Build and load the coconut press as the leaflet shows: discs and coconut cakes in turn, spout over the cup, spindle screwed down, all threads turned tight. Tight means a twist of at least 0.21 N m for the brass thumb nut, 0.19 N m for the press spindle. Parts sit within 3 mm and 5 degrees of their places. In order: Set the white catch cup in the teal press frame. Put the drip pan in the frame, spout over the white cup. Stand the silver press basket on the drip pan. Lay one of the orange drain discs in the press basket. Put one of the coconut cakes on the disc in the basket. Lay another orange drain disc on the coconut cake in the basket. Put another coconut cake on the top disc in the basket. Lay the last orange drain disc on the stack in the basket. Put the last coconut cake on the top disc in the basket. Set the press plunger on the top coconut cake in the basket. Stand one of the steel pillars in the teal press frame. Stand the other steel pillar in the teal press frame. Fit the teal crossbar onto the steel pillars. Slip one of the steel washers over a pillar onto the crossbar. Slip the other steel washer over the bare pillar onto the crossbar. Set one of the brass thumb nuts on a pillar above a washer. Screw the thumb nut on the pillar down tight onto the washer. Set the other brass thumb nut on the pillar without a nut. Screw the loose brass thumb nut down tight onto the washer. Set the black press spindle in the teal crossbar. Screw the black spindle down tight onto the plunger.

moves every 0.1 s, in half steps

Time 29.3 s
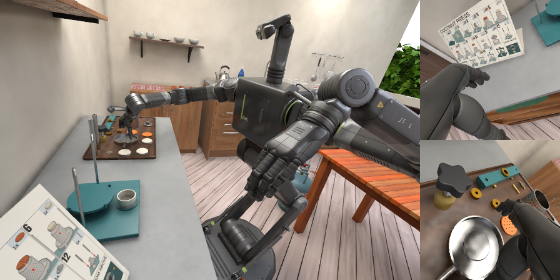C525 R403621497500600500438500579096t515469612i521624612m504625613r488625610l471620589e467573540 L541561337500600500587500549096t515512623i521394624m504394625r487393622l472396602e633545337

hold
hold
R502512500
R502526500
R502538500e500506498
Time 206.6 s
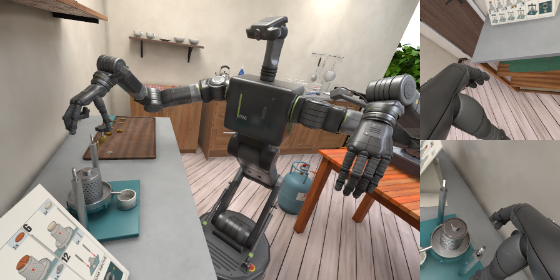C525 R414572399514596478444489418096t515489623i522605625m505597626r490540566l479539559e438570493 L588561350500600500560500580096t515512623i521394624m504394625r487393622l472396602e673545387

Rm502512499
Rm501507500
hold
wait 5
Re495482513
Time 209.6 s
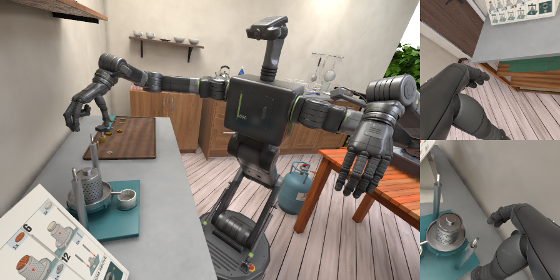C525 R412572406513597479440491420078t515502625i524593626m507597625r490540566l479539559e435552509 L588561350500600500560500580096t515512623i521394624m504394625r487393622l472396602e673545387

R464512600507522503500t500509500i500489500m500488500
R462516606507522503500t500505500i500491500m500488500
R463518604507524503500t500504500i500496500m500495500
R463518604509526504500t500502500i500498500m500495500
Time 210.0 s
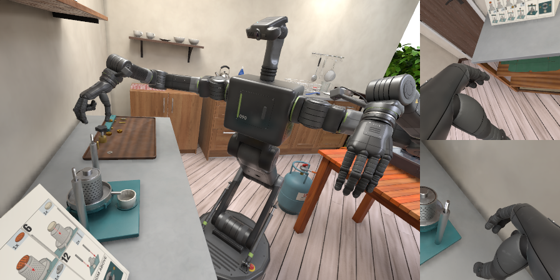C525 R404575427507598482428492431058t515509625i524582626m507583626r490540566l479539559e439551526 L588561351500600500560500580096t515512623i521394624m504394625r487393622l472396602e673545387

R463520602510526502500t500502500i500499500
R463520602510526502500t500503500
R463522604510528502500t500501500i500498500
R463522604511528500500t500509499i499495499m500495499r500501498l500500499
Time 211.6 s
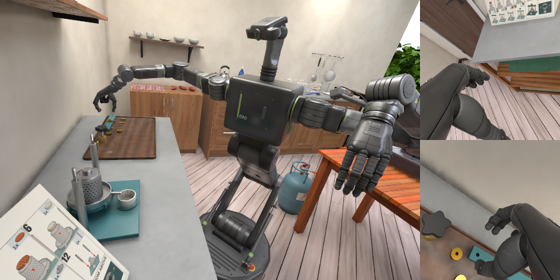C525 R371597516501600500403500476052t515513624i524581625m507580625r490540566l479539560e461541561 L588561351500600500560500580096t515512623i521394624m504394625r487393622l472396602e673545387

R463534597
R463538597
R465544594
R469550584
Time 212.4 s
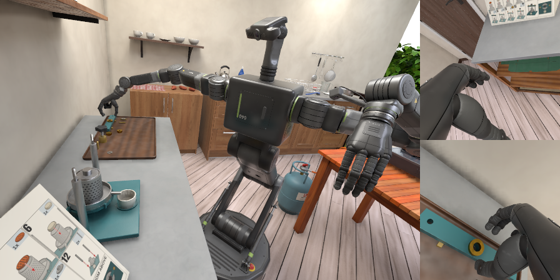C525 R359616546500600500403500476052t515513624i524581625m507580625r490540566l479539560e456546557 L588561351500600500560500580096t515512623i521394624m504394625r487393622l472396602e673545387

R501508498
R501502498
hold
hold
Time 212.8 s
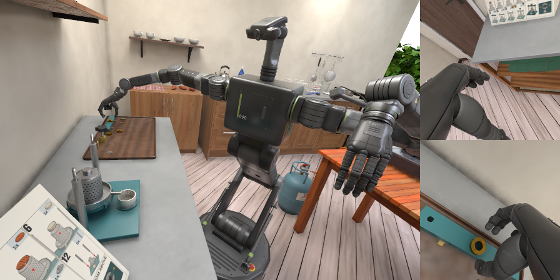C525 R359618547500600500403500476052t515513624i524581625m507580625r490540566l479539560e456546557 L588561351500600500560500580096t515512623i521394624m504394625r487393622l472396602e673545387

hold
hold
R500496494
R501496492
hold
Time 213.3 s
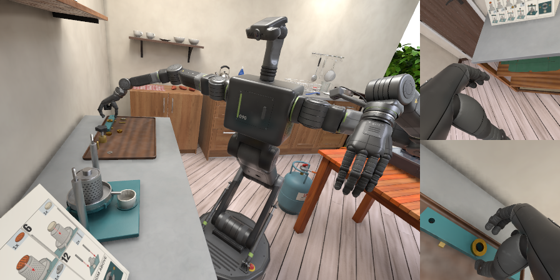C525 R359618546500600500403500476052t515513624i524581625m507580625r490540566l479539560e456546557 L588561351500600500560500580096t515512623i521394624m504394625r487393622l472396602e673545387

hold
R499512497
R499528497
R499536497
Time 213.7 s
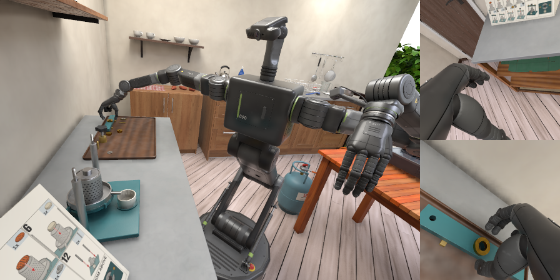C525 R359620546500600500403500476052t515513624i524581625m507580625r490540566l479539560e455546556 L588561351500600500560500580096t515512623i521394624m504394625r487393622l472396602e673545387

R501538498
R501528498
R499516497
hold
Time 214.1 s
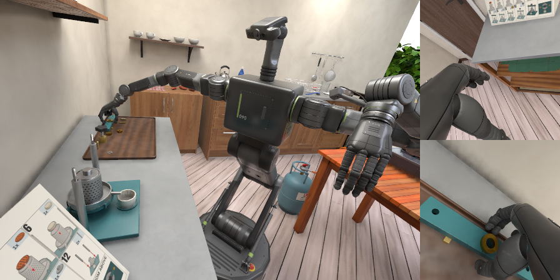C525 R359627546500600500403500476052t515513624i524581625m507580625r490540566l479539560e453548554 L588561351500600500560500580096t515512623i521394624m504394625r487393622l472396602e673545387

R501500498
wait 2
Rt500504500i500497500m500497500
Rt500506500i500495500m500495500
Rm500495500
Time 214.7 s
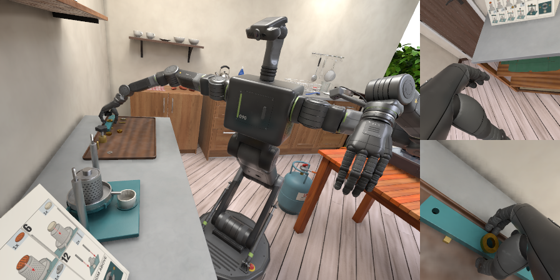C525 R359627546500600500403500476045t515517624i523577625m506577625r490540566l479539560e453548553 L588561351500600500560500580096t515512623i521394624m504394625r487393622l472396602e673545387

Rt500504500i500495500m500495500
Rt500504500i500495500m500495500
Rm500495500
Rt500503500i500496500m500495500
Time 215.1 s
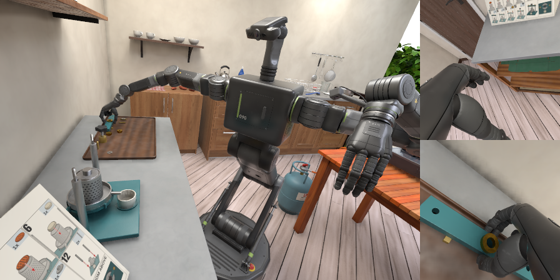C525 R359627546500600500403500476035t515522624i524571625m507571626r490540566l479539560e453548553 L588561351500600500560500580096t515512623i521394624m504394625r487393622l472396602e673545387

Rt500504500i500496500m500499500
Ri500495500
Ri500499500m500497499l500500499
Rt500509498i499496499m500493498r500500497l500500498
Rt501515496i499493498m499490497l501500497
Rt501516496i499492498r500500497
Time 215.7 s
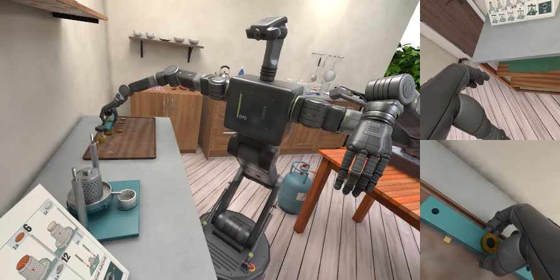C525 R359627546500600500403500476031t515523624i523570625m506570625r490540564l479539558e453548553 L588561351500600500560500580096t515512623i521394624m504394625r487393622l472396602e673545387

Rt501517496i499491498m499490497r500500497l501501497
Rm500490497r500500497
Rr500500497l500500498
Rr500500497l500500498
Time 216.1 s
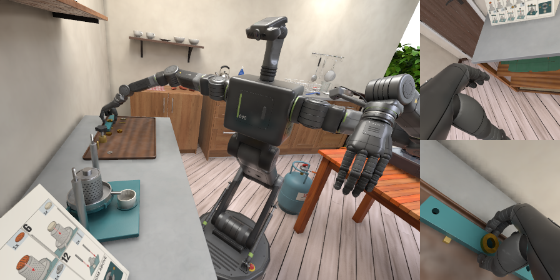C525 R359627546500600500403500476031t515523624i523570625m506569625r490540560l479540555e453548553 L588561351500600500560500580096t515512623i521394624m504394625r487393622l472396602e673545387

hold
Rr500501497l500501498
hold
hold
Rr499501499l500501498
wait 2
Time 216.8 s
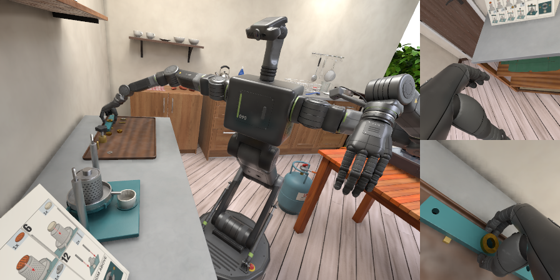C525 R359627546500600500403500476031t515523624i523570625m506569625r490542556l479541552e453548553 L588561351500600500560500580096t515512623i521394624m504394625r487393622l472396602e673545387

Rr500501499l501499502
Rl501499502
hold
Rl501499501
hold
Rl501499501
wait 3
R501488498
R501476498
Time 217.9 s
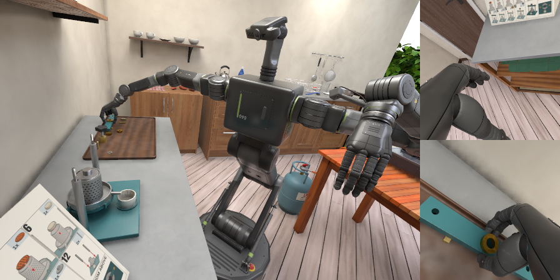C525 R359627546500600500403500476031t515523624i523569625m506569625r490542556l479540553e453548554 L588561351500600500560500580096t515512623i521394624m504394625r487393622l472396602e673545387

R500458494
R503448488
R503436473
R503430458
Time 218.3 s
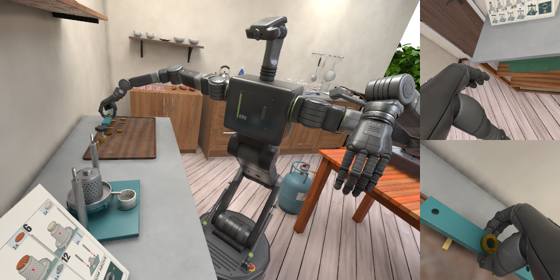C525 R360616543500600500403500476031t515523624i523569625m506569625r490542556l479540553e456545557 L588561351500600500560500580096t515512623i521394624m504394625r487393622l472396602e673545387

R505428437e512496514
R509430421e509494508
R511434407e500494500
R515442402
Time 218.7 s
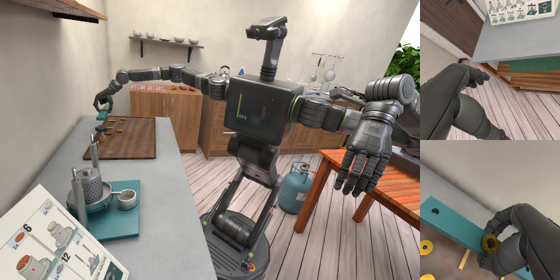C525 R362603526500600500403500476031t515523624i523569625m506569625r490542556l479540553e458544559 L588561351500600500560500580096t515512623i521394624m504394625r487393622l472396602e673545387

R515444398500498500500
R520450396
R521452394
R523454395
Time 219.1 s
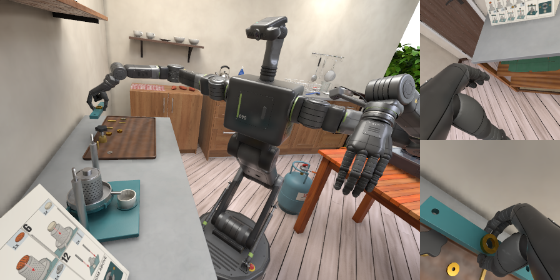C525 R365593505500600500403500475031t515523624i523569625m506569625r490542556l479540553e455544556 L588561351500600500560500580096t515512623i521394624m504394625r487393622l472396602e673545387

R524456393
R527460394
R527462394500498500500
R529462395
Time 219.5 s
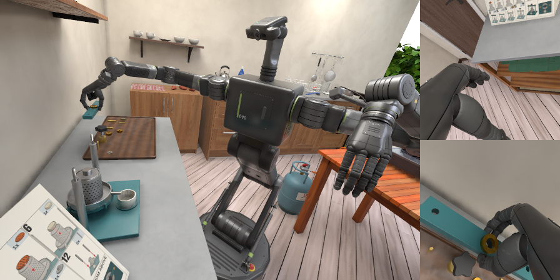C525 R370586486500600500403500475031t515523624i523569625m506569625r490542556l479540553e449546548 L588561351500600500560500580096t515512623i521394624m504394625r487393622l472396602e673545387

R532462394
R533464397
R535466396
R536466394500498500500e470500433
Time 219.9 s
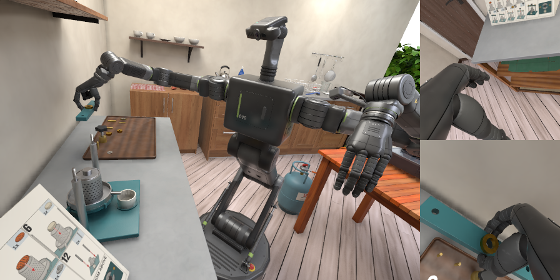C525 R378579461500600500403500474031t515523624i523569625m506569625r490542556l479540553e442549536 L588561351500600500560500580096t515512623i521394624m504394625r487393622l472396602e673545387

R538468394
R540468395
R541472398
R544470397500498500500
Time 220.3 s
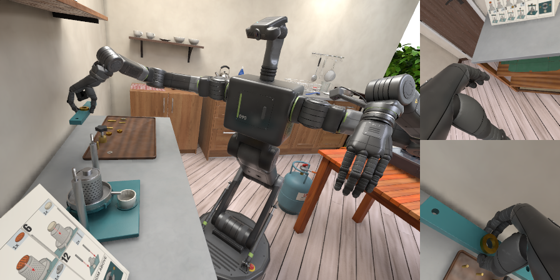C525 R386573440500600500404500474031t515523624i523569625m506569625r490542556l479540553e437548519 L588561350500600500560500580096t515512623i521394624m504394625r487393622l472396602e673545387

R545472398
R545472399e492490412
R547474400e497484414
R548476401e502484412
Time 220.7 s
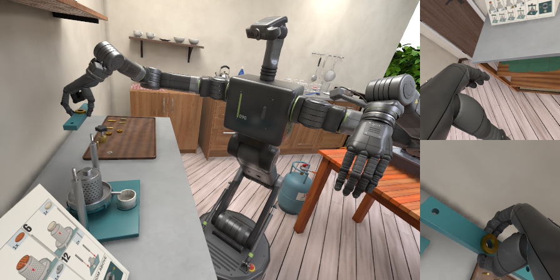C525 R395569418500600500404500473031t515523624i523569625m506569625r490542556l479540553e435546501 L588561350500600500560500580096t515512623i521394624m504394625r487393622l472396602e673545387

R552476403e508486410
R553476401498498499500e513484408
R554480403e519486408
R556484404499498502500e525486411
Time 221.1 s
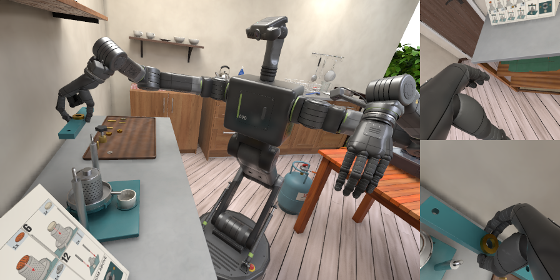C525 R406565397501600500404501472031t515523624i523569625m506569625r490542556l479540553e437543481 L588561350500600500560500580096t515512623i521394624m504394625r487393622l472396602e673545387

R556488409e530484415
R556492415
R552498424
R544506438
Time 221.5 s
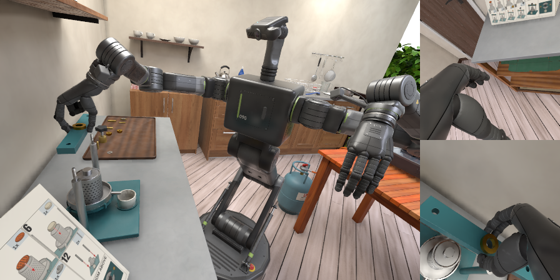C525 R418565379500600500404500472031t515523624i523569625m506569625r490542556l479540553e444541464 L588561350500600500560500580096t515512623i521394624m504394625r487393622l472396602e673545387

R531518459
R517526479
R507524494
R502516501
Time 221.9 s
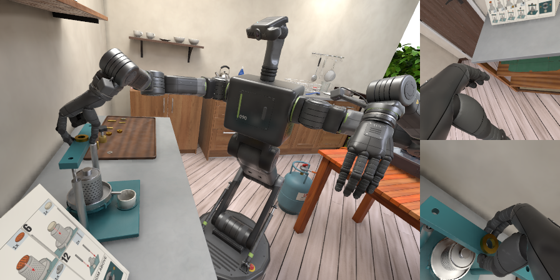C525 R421571375500600500404500472031t515523624i523569625m506569625r490542556l479540553e447543459 L588561350500600500560500580096t515512623i521394624m504394625r487393622l472396602e673545387

hold
hold
hold
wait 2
R500496506
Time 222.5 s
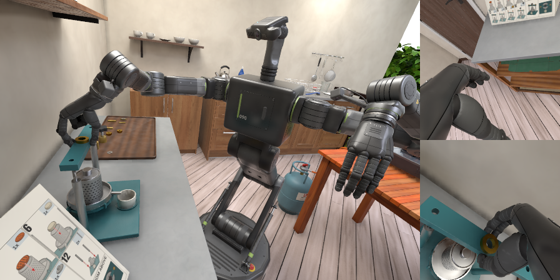C525 R421571374500600500404500472031t515523624i523569625m506569625r490542556l479540553e447544459 L588561350500600500560500580096t515512623i521394624m504394625r487393622l472396602e673545387

R499496508
R499496508
hold
hold
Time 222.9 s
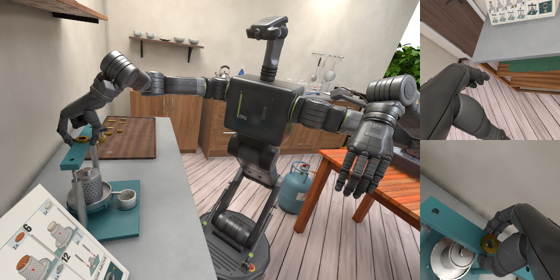C525 R421571375500600500404500472031t515523624i523569625m506569625r490542556l479540553e446544459 L588561350500600500560500580096t515512623i521394624m504394625r487393622l472396602e673545387

hold
hold
R498496504
R498498504
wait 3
R501496503501498498500
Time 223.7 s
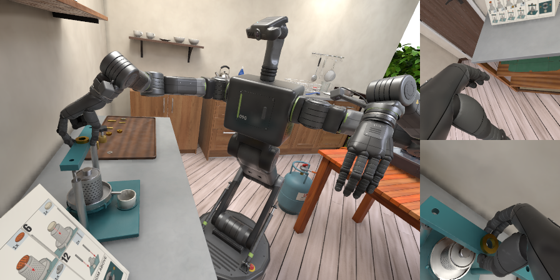C525 R421572375500600500404500472031t515523624i523569625m506569625r490542556l479540553e446544459 L588561350500600500560500580096t515512623i521394624m504394625r487393622l472396602e673545387

hold
hold
R499498502498500499500
R499502502
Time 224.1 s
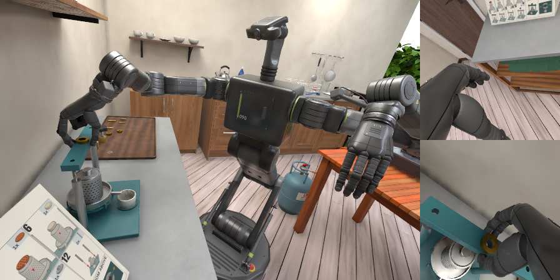C525 R421572375501600500404501471031t515523624i523569625m506569625r490542556l479540553e446544459 L588561350500600500560500580096t515512623i521394624m504394625r487393622l472396602e673545387

R501506503
R500506504
R500506504
R498504504
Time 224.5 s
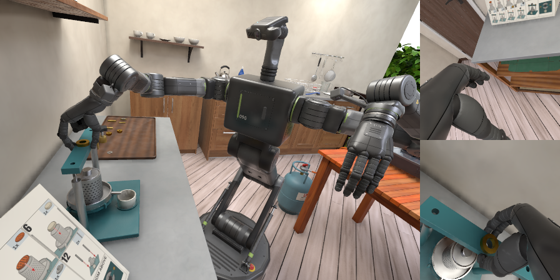C525 R421574375501600500404501471031t515523624i523569625m506569625r490542556l479540553e446546460 L588561350500600500560500580096t515512623i521394624m504394625r487393622l472396602e673545387

R501500503
hold
hold
hold
R499500502
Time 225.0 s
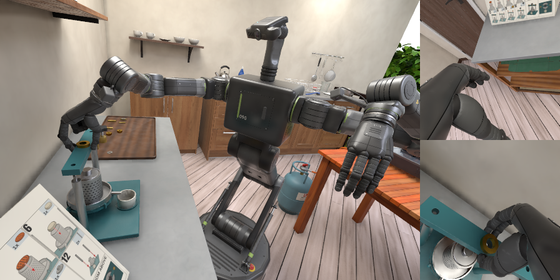C525 R421575375501600500404501471031t515523624i523569625m506569625r490542556l479540553e446546460 L588561350500600500560500580096t515512623i521394624m504394625r487393622l472396602e673545387

R499506502
R498510504
R500512504
R500512504
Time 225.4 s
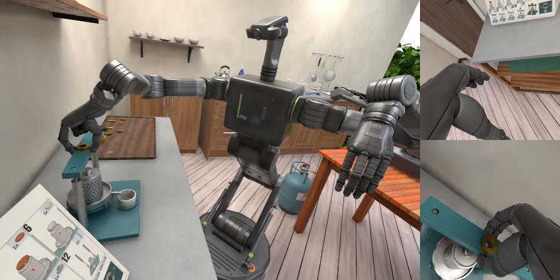C525 R421577375501600500404501471031t515523624i523569625m506569625r490542556l479540553e446548460 L588561350500600500560500580096t515512623i521394624m504394625r487393622l472396602e673545387

R501508503e499500502
Re499496502
R499496502
hold
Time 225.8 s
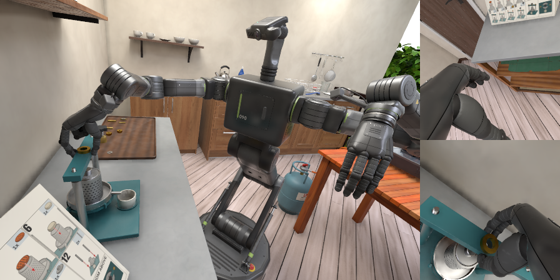C525 R421580375501600500404501471031t515523624i523569625m506569625r490542556l479540553e446548461 L588561350500600500560500580096t515512623i521394624m504394625r487393622l472396602e673545387

hold
R501500503
R501504503
R500506504
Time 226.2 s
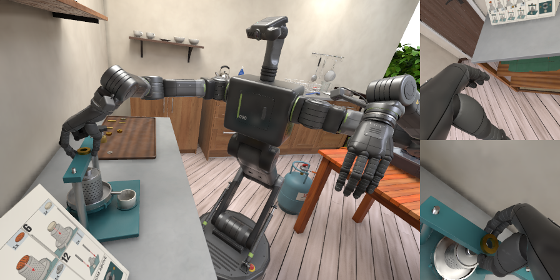C525 R421580375501600500404501471031t515523624i523569625m506569625r490542556l479540553e446548461 L588561350500600500560500580096t515512623i521394624m504394625r487393622l472396602e673545387

R498504504
R498502504
hold
R501496503
